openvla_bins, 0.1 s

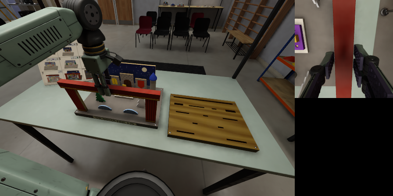R -164 -40 461, 0 72 69, -19 68 -71, 33. Base. Camera 467, 0 -73 -69

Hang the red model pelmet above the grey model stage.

128 118 116 128 128 128 70 128 128 128
